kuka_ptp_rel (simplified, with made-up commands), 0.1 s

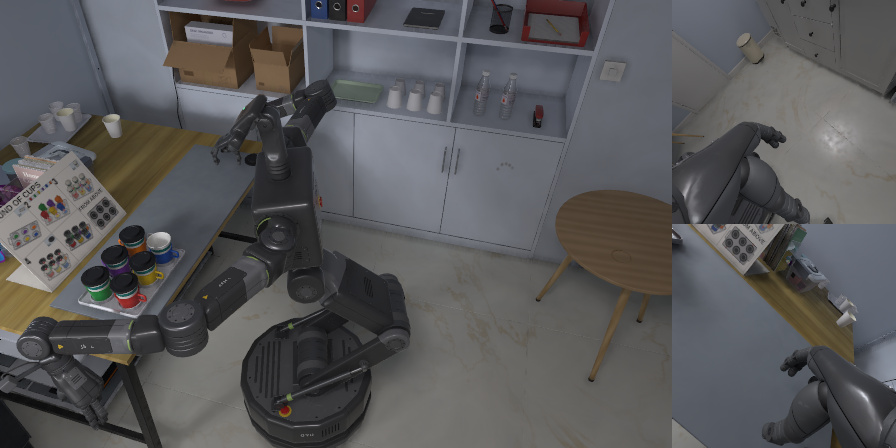R joints 78 120 -95 113 87 -31 5, 279 -577 849, 0 0 -100, 98 -18 0, 75, tips 15 2 124, 23 91 126, 6 91 125, -10 41 66, -21 39 59. L joints 108 58 -104 60 84 -108 150, 495 552 943, 25 -8 -96, 83 -50 26, 93, tips 15 7 124, 24 -101 126, 6 -101 126, -10 -41 66, -22 -39 59. Torso joints 238. Base. Camera -85 1235 2094, -3 -75 -66, -100 5 -1

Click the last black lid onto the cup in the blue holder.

R: PTP_REL {A1 1.43, A2 1.00, A3 -1.68, A4 -3.23, A5 4.39, A6 0.03, A7 -5.51}
